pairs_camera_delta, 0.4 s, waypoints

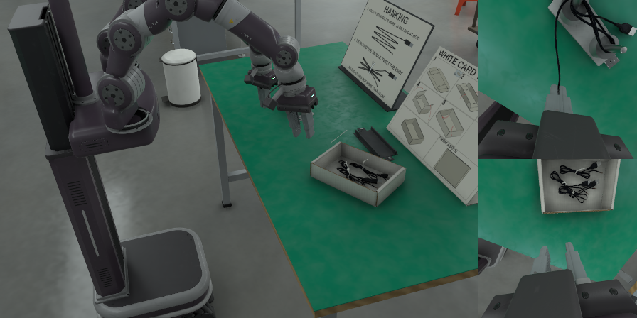R 169 -72 1233, 26 81 52, 78 14 -61, 29. L 92 -196 1646, 11 82 57, 74 32 -60, 2. Base. Camera 838, -7 -82 -56

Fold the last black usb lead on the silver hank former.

R: position x=+0 y=+0 z=+0 rotation rx=+0.1 ry=+0.0 rz=+0.0 | L: position x=+92 y=-16 z=-36 rotation rx=-11.0 ry=-27.1 rz=-32.6 grip=-2 | base forward=+0 left=+0 turn_left=+0.0
